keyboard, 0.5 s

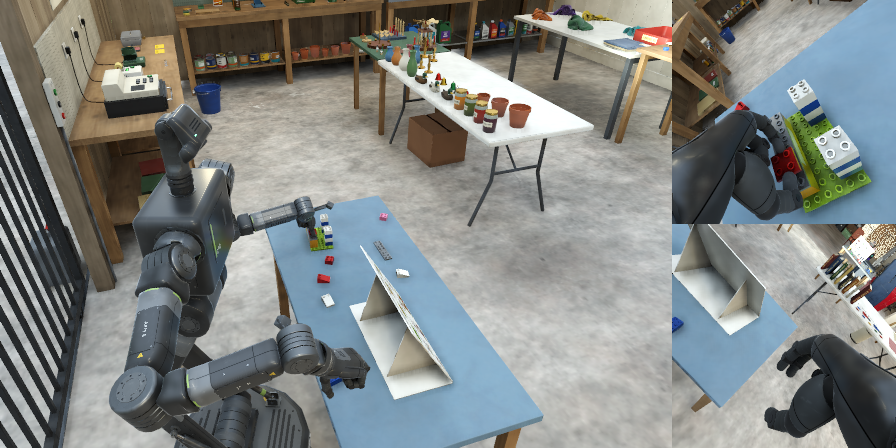R -8 893 700, 0 100 0, 84 0 54, 48, tips 14 15 124, 24 78 125, 6 78 125, -10 40 66, -22 39 60. L -129 1199 1718, 12 99 2, 19 0 -98, 16, tips 19 -25 108, 19 -66 108, 6 -45 63, -10 -43 56, -22 -41 51. Base. Camera 1260, -1 56 83, 100 3 0

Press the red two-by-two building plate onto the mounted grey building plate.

L> a2 f7 w1 l2 x15
